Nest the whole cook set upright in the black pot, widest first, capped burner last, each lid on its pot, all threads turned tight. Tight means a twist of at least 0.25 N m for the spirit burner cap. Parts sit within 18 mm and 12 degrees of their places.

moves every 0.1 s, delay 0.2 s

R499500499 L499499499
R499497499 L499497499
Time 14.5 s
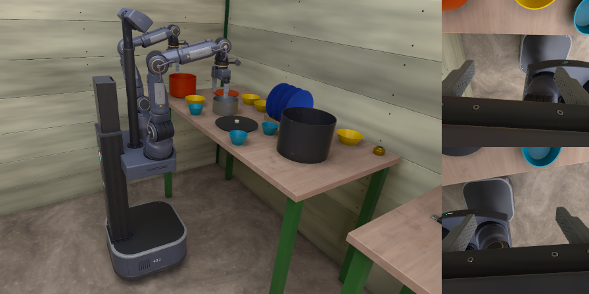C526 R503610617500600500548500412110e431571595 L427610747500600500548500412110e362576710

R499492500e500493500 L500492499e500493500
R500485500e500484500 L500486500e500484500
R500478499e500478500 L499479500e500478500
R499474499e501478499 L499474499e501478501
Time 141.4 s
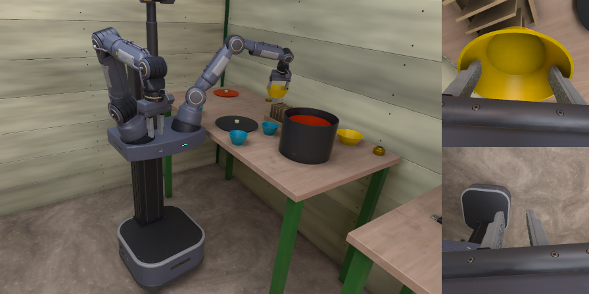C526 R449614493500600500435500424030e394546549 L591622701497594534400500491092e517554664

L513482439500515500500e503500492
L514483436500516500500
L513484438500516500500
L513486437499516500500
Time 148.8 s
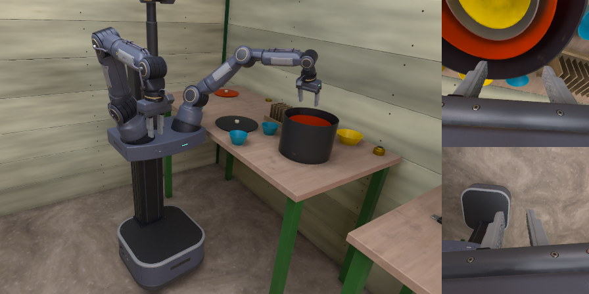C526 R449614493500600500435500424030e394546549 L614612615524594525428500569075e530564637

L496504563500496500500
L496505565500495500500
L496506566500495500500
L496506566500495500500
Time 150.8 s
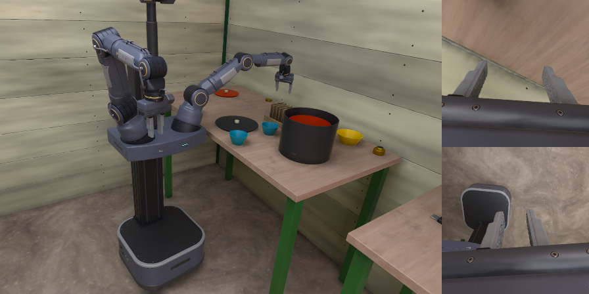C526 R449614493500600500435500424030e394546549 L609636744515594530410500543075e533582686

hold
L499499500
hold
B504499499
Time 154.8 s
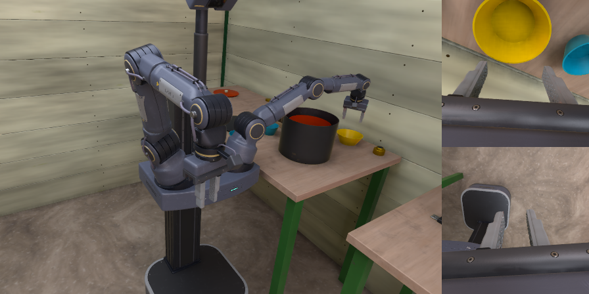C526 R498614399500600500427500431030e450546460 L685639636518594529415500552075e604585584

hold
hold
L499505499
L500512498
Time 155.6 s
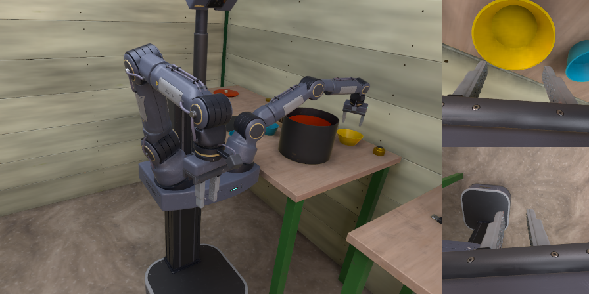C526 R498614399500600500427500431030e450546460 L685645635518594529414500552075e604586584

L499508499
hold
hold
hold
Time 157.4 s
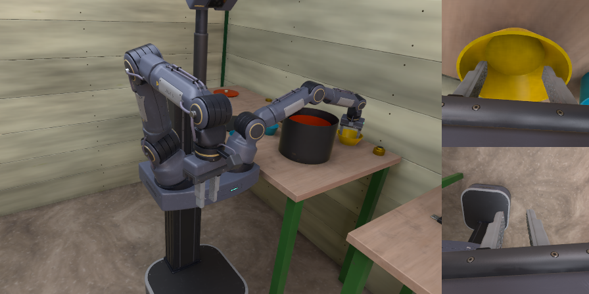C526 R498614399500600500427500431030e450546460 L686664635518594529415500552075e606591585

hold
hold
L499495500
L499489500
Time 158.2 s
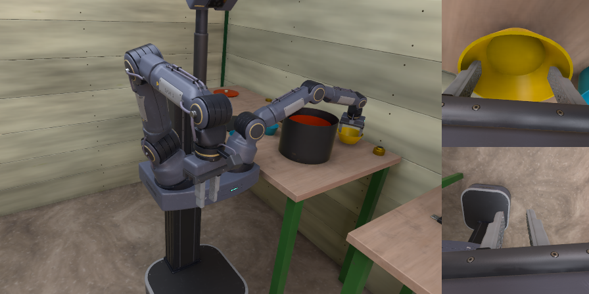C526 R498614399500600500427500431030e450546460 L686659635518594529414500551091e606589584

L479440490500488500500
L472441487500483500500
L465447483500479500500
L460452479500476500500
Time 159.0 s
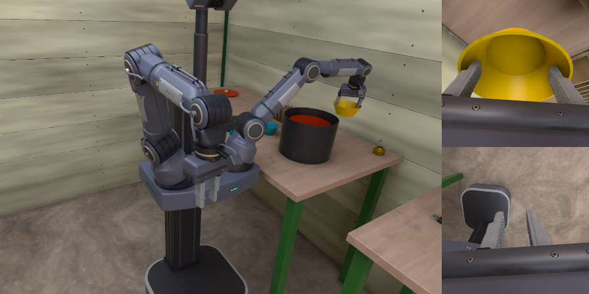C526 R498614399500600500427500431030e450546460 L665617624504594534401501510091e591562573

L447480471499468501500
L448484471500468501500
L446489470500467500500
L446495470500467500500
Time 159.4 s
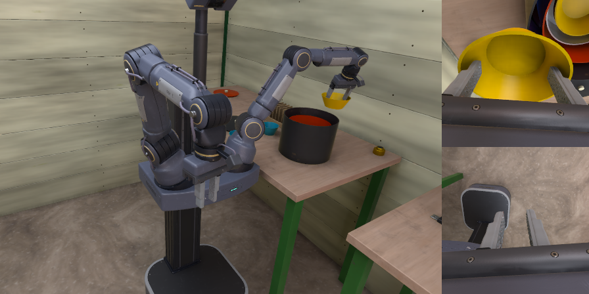C526 R498614399500600500427500431030e450546460 L644606612489594532406501465091e577551567

L450504471499469501500
L457511474499472501500
L469514482499480501500
L480512489500488501500
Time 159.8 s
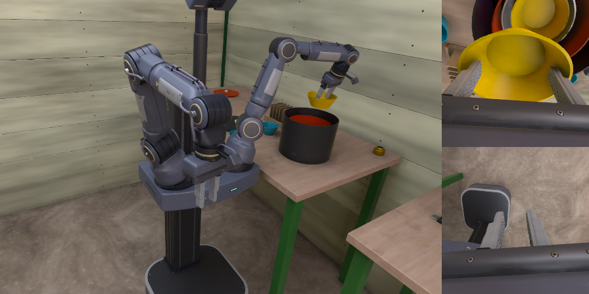C526 R498614399500600500427500431030e450546460 L622603600476594524432501427091e562544566

L491507495500495500500
hold
hold
hold
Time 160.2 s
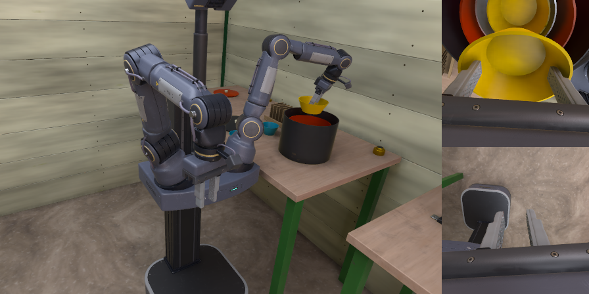C526 R498614399500600500427500431030e450546460 L614608595471594519448501415091e555542566

L499500501
L499501501
L499506501
L499512501
L499524501
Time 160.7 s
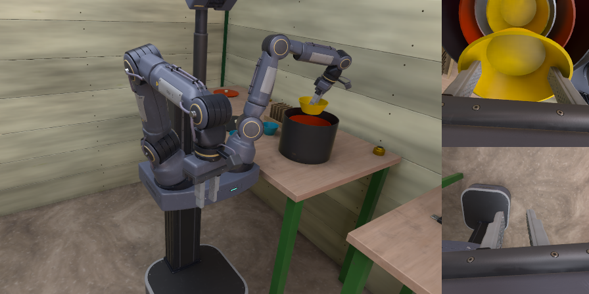C526 R498614399500600500427500431030e450546460 L614609595471594518448500415091e555542566

L499535501
L499543501
L499545501
L499544500
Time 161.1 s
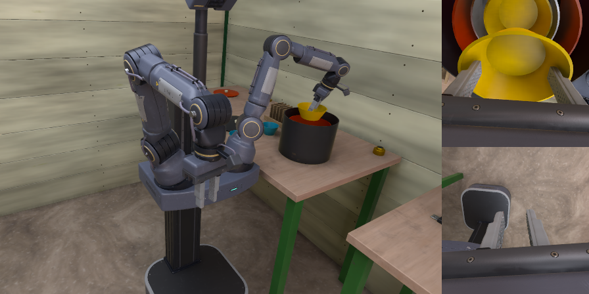C526 R498614399500600500427500431030e450546460 L614618595471594518448500415091e558543566

L499541500
L499538501
L499531501
L498524501
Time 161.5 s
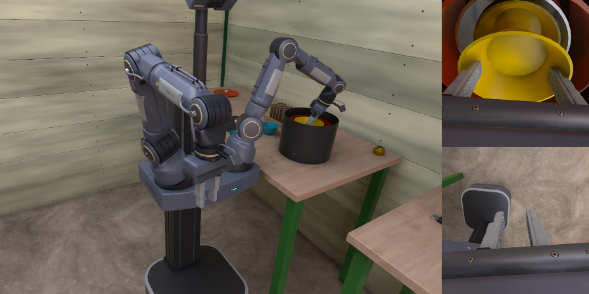C526 R498614399500600500427500431030e450546460 L614637595471594518448500415091e565545566

L499517500
L499510500
L499505500
L499501501
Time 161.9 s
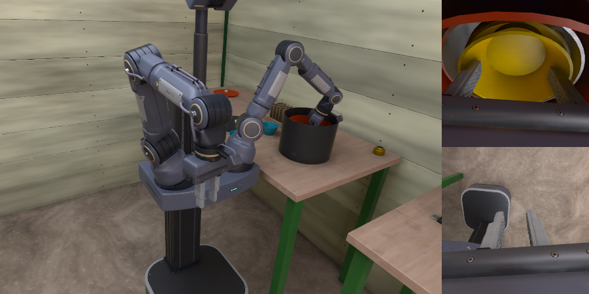C526 R498614399500600500427500431030e450546460 L614648595471594518448500415091e570547566

hold
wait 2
L499499501500500500490
L499499501500500500490
L499499500500500500490
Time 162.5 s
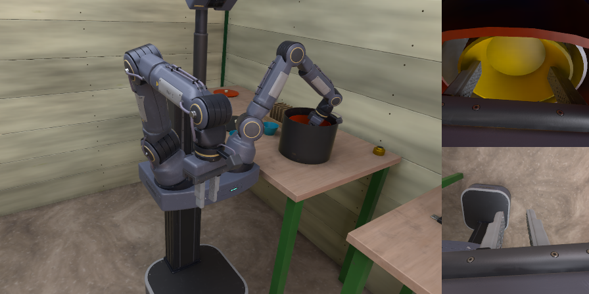C526 R498614399500600500427500431030e450546460 L614650595471594518448500415091e571547566

L498500500500500500494
hold
hold
R498499501 L499498501
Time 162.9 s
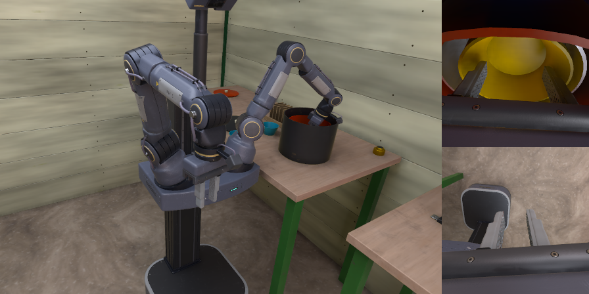C526 R498614399500600500427500431030e450546460 L614650595471594518448500415076e571548566

R493499500 L499496501
R485500499 L499491501
R473500497 L499480500
R463500495 L499469500
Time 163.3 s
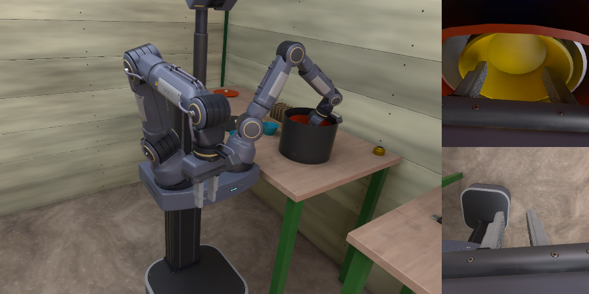C526 R497614399500600500427500431030e449546461 L614649595471594518448500415076e571547566

R457499494 L499459500
R458499495 L498453501
R468499497 L499451502500499500500
R479500498 L501452504499498499500
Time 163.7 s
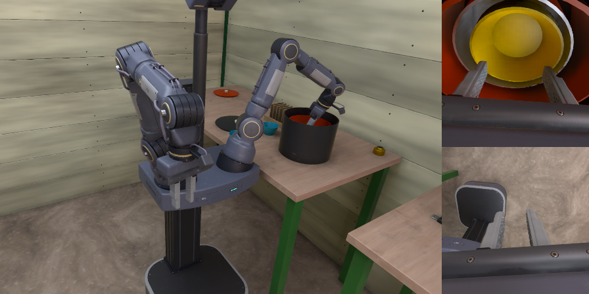C526 R482614397500600500427500431030e443545464 L614635595471594518448500415076e565545565

R490500499 L506457512498494497500
L512464521498488495500
L520475534497481491500
L527488544496476488500
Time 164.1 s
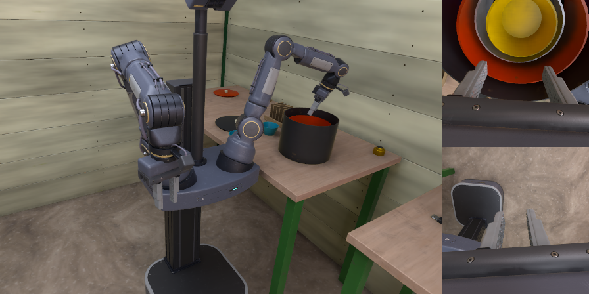C526 R474614396500600500427500431030e439545466 L616616598473595515453500412076e559543566

L530500550496474486500
L531507552498473486500e536521516
L531512553499472485500
L531515554501472484500
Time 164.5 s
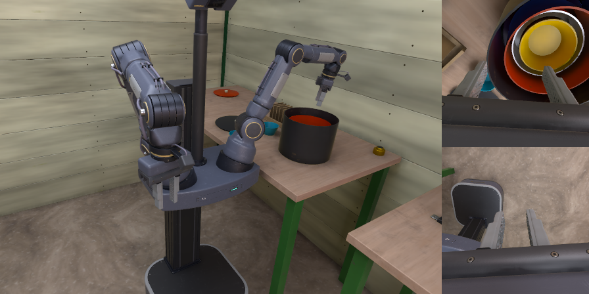C526 R475614396500600500427500431030e439545466 L627612616487599502486501401076e570547567

L532519553503472484500
L531523553504472485500
L529528552505474486500
L527532550506475487500
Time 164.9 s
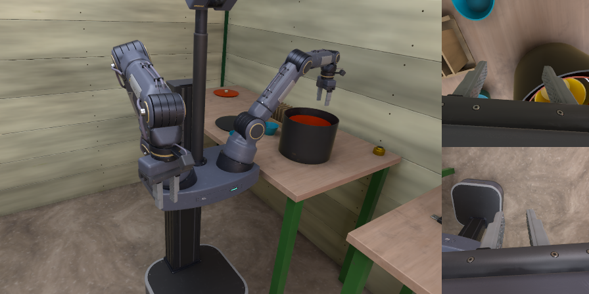C526 R475614396500600500427500431030e439545465 L641619637507600503526501403076e583558576

L524539546506477489500
L522544541506479490500
L517547533506484492500
L512546523505488494500
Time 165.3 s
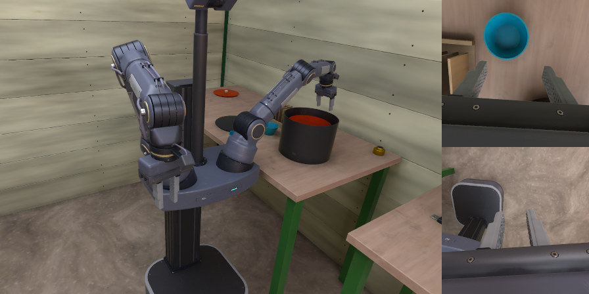C526 R475614396500600500427500431030e439545465 L652633657520597515557500418076e592570586

L506538514503492496500
L502526507
L500512502501499499500
hold
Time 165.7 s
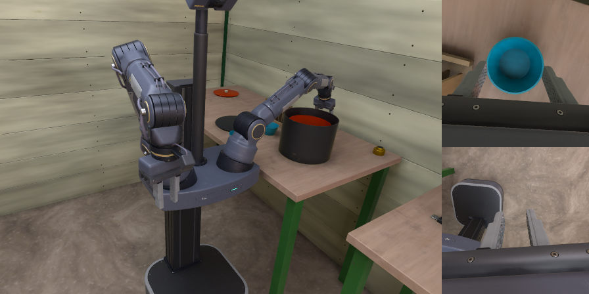C526 R475614396500600500427500431030e439545465 L657650666524594523569500428076e597580590

hold
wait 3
R498500500
R497500499
L499500500
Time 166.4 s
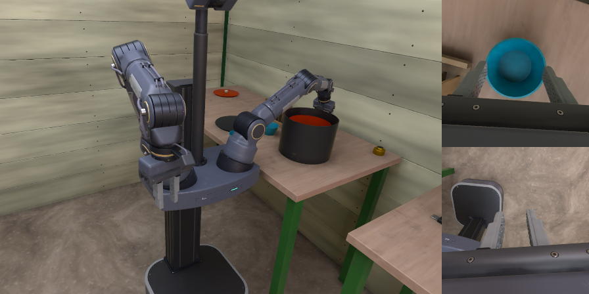C526 R475614396500600500427500431030e439545466 L657652666525594524569500428076e598581590

R498500499
hold
hold
L498499500500500500534
hold
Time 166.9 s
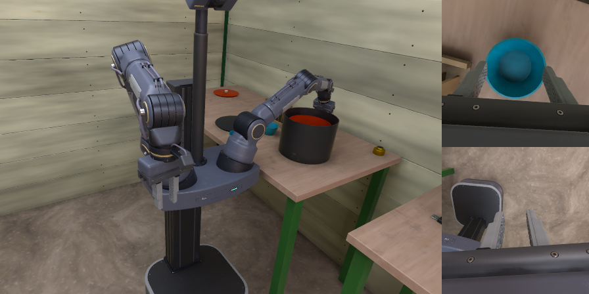C526 R474614396500600500427500431030e439545465 L657653666525594524569500428076e598581590

hold
hold
hold
hold
L499500499
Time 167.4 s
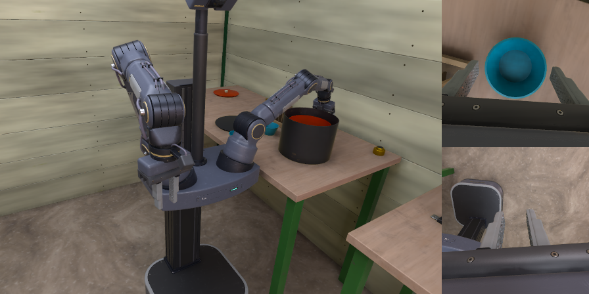C526 R474614396500600500427500431030e440545465 L657653666524594524569500428106e598581590

L499504499
L499510499
L498516500
L498517499
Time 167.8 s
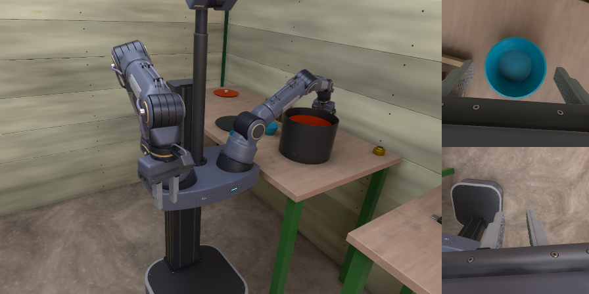C526 R474614396500600500427500431030e440545465 L657653666524594524569500428110e598581590

L498513500
L499506500
L499502500
hold
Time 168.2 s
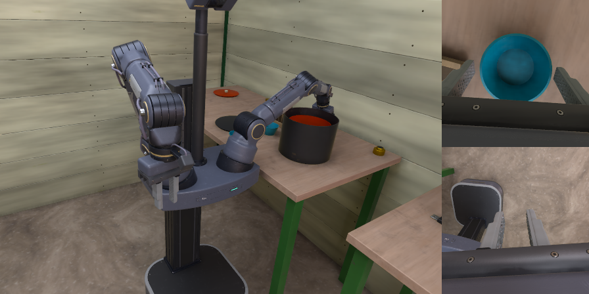C526 R474614396500600500427500431030e439545465 L657660666524594524569500428110e599583591

hold
hold
L498499500500500500483
hold
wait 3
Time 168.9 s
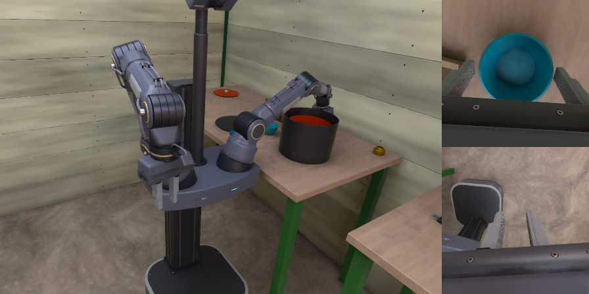C526 R474614396500600500427500431030e439545465 L657661666524594524569500428110e599583591

hold
L499497500
L499493500
L500486496500501500497
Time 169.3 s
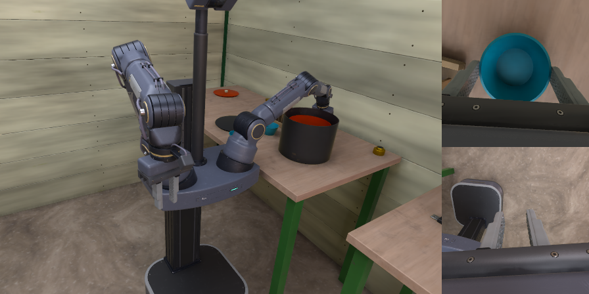C526 R474614396500600500427500431030e439545465 L657661666524594524569500428095e599583591

L503476488500502500500
L506470475500503500500
L510468459500506500500
L512471447500508500500
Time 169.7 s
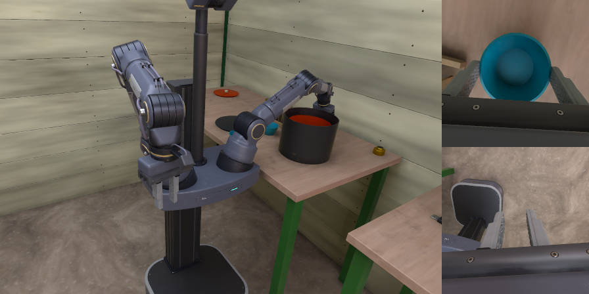C526 R474614396500600500427500431030e439545465 L658656664525594523568500427095e598581589

L513475441500509500500
L513478437500510500500
R498500500 L512481437500510500500
L511482437499510500500
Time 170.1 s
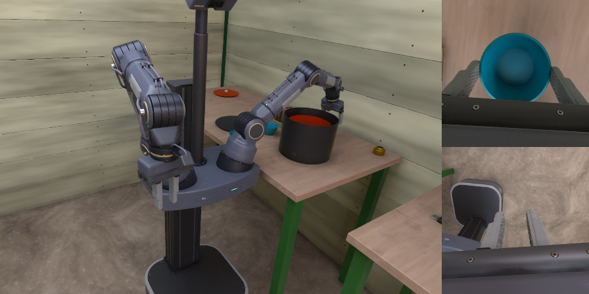C526 R474614396500600500427500431030e439545465 L663644643527594521560500420095e594568577

L510483435499510500500
L507484435499510500500
L505485435500511500500
L504485435500511500500
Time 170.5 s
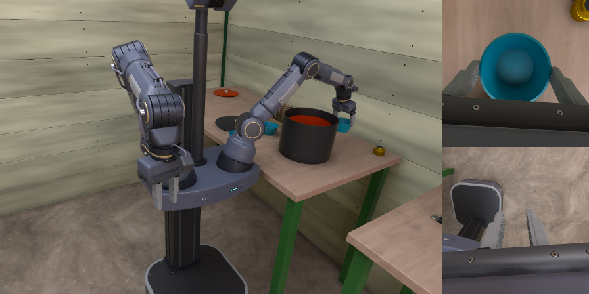C526 R474614396500600500427500431030e439545465 L668637617530594517548500412095e588558566

L503485434500511500500
L501485433499511500500
L498486434499512500500
L496486434499512501500
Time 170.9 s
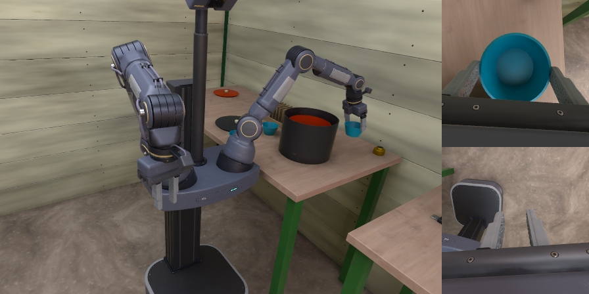C526 R474614396500600500427500431030e439545465 L670631589532594512534501406095e580551560

L494486434500512501500
L492487433500512500500
L489487434500512500500
L487487436499512500500
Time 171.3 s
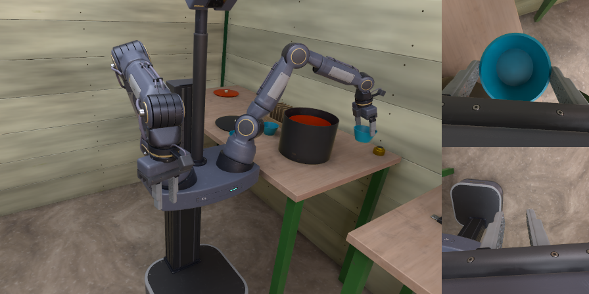C526 R474614396500600500427500431030e439545465 L669625561533594506517501401095e574548558

L484488436499513500500
L481488438500513500500
L479488438500512500500
L477488438499512500500
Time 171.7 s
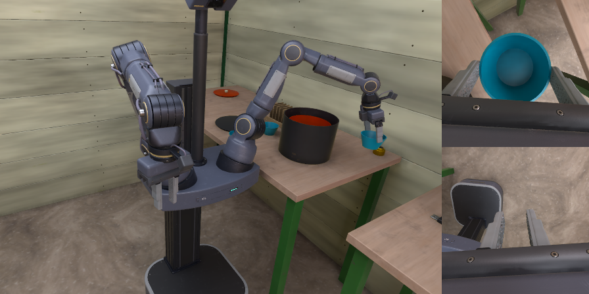C526 R474614396500600500427500431030e439545465 L663620533534594500499500400095e571546557

L474489439499513500500
L471489440500513500500
L468490442500513500500
L465489442500513500500
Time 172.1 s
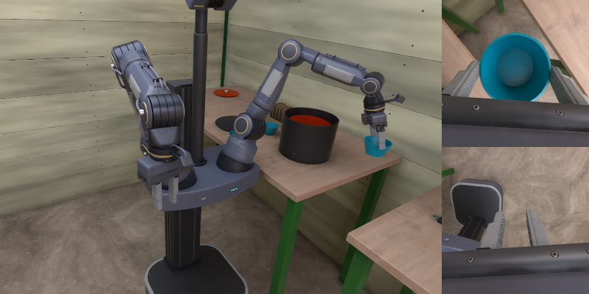C526 R474614396500600500427500431030e439545465 L654615507534594494481500402095e570546554

L463489444499512500500
L462490446499512500500
L459491447500513500500
L457491449500513500500
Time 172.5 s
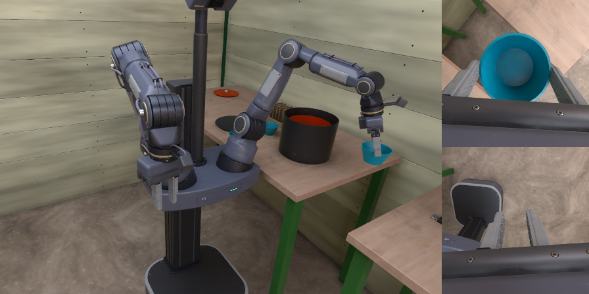C526 R474614396500600500427500431030e439545466 L640611483532594488464501407095e570545549

L454491450500513500500
L453491452499512500500
L451492454500512500500
L450492456500512500500
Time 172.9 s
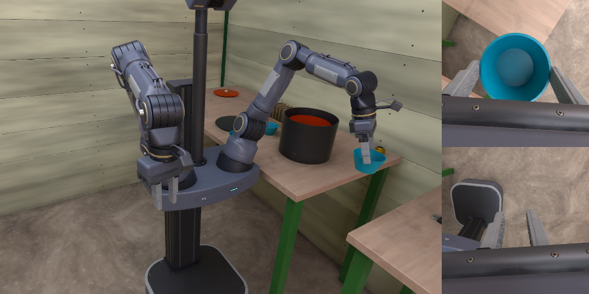C526 R474614396500600500427500431030e439545466 L622608461529594483447501415095e570546542

L449493458500511501500
L448494460499511501500
L445494461499512500500
L444494463499512500500
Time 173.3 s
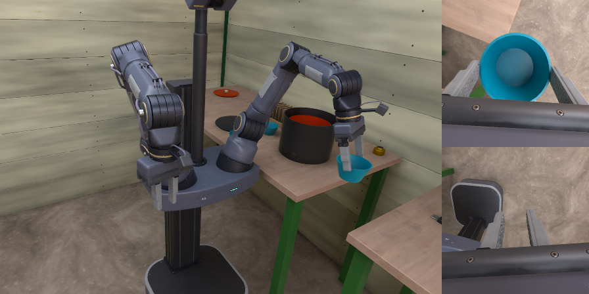C526 R474614396500600500427500431030e439545466 L601605442526594478434501425095e568547532

L443495464500511500500
L443496466500510500500
L441496467500511500500
L440497468499511500500
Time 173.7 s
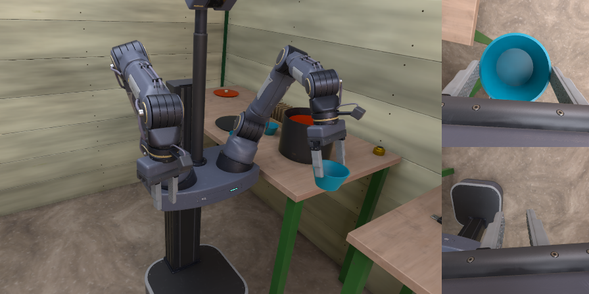C526 R474614396500600500427500431030e439545466 L578602426522594474422500437095e563548520

L439498470499511500500
L441500472499510500500
L442503474500509500500
L451506479500508500500
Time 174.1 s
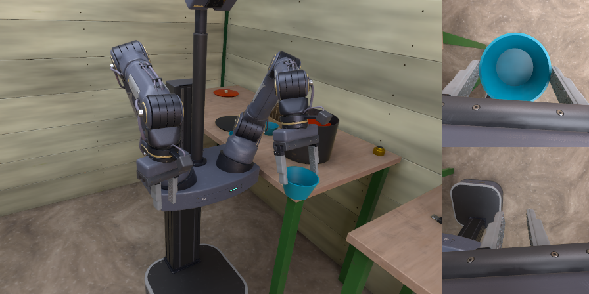C526 R474614396500600500427500431030e439545466 L553602413518594471414501450095e554552507

L465507486500506501500
L479505492499504501500
L492502498
hold
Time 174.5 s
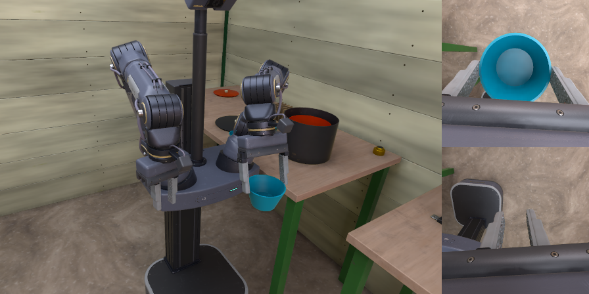C526 R474614395500600500427500431030e439545466 L532604403514594470408501460095e544558497

hold
hold
hold
hold
L501499503
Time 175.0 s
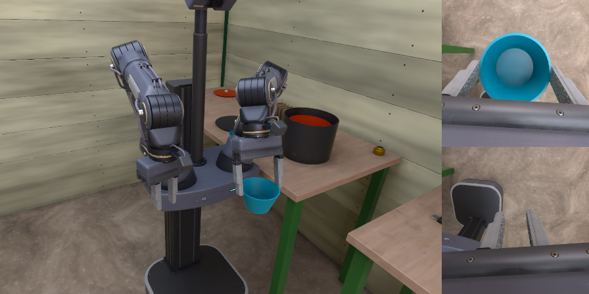C526 R474614396500600500427500431030e439545466 L530605402513594469408500461095e543558496

L502499503
L502499503
hold
hold
hold
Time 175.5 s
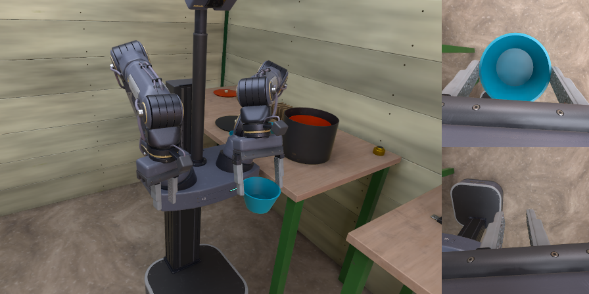C526 R474614396500600500427500431030e439545466 L530605403513594469408500461095e543558496

B500498505
B499494518
B498488536
B497482551
B497478561
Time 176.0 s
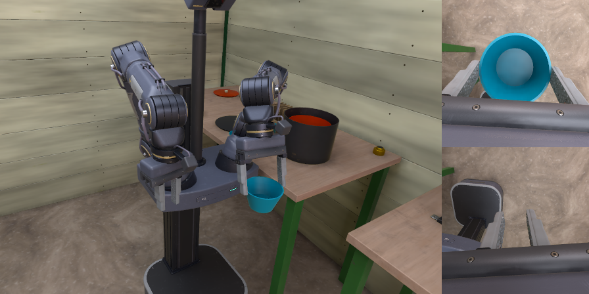C526 R477614395500600500430500429030e440545464 L533605404514594469409500458095e543558497

B497476567
B497476568
B497478561
B497482550
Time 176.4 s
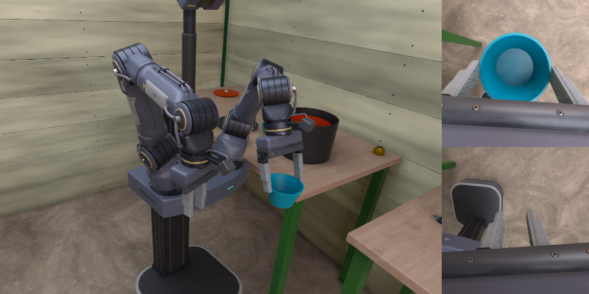C526 R494614391500600500443500418030e445545454 L548605410520594472418500443095e541558503

B498488534
B499495515
B500499508
B500501512
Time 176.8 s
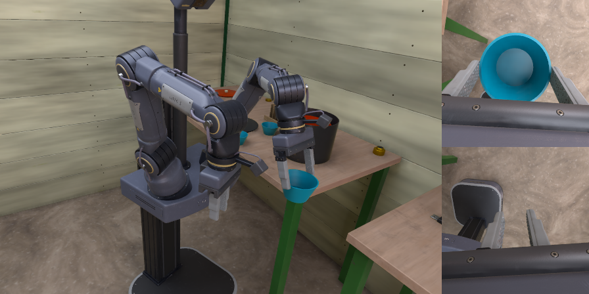C526 R506614390500600500455500411030e450545445 L557605416523594475426500433095e538558509

B500501522
B500501532
B500500542
B500501552
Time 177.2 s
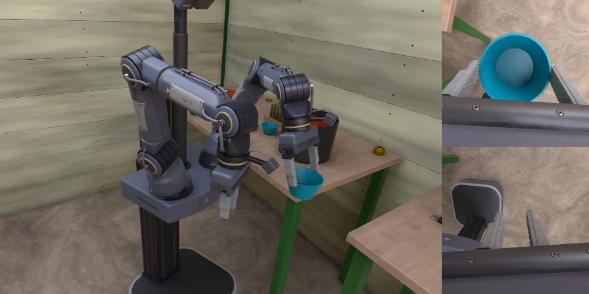C526 R513614392500600500459500409030e453545444 L562605420524594476429500429095e539558511

B501501559
B501501565
B500501571
B500502577
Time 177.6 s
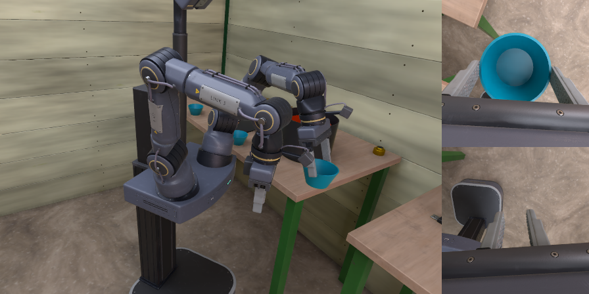C526 R533614401500600500473500404030e465545443 L578605436528594480441500419095e540558521

B500502580
B500501584
B500501585
B500501586
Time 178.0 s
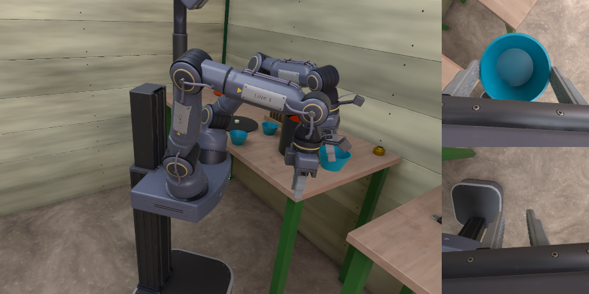C526 R560614418500600500495500400030e484545444 L596605462531594486460500408095e540558537

B500502582
B500502580
B501501575
B500501571
